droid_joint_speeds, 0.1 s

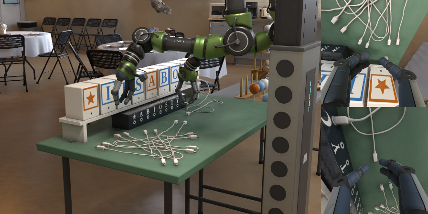R joints -21 -16 98 -11 -44 -155, 392 -107 871, -4 7 -100, -100 -5 3, 22, tips 0 -20 145, 12 19 147, -12 19 147. L joints 16 -16 111 -36 -73 -97, 406 371 961, 25 0 -97, 0 100 0, 21, tips 0 20 145, 12 -18 146, -12 -18 146. Torso joints 813. Base. Camera -579 1659 1328, 52 -82 -24, -85 -53 -1

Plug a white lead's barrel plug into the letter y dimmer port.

[0.05, 0.02, -0.15, 0.02, 0.14, -0.03, 0.83, 0.000, 0.000, 0.000, 0.000, 0.000, 0.000, 0.000, 0.000, 0.000, 0.00, 0.00, 0.00, 0.00, 0.00, 0.00, 0.83, 0.000, 0.000, 0.000, 0.000, 0.000, 0.000, 0.000, 0.000, 0.000, 0.000, 0.000, 0.000, 0.00]
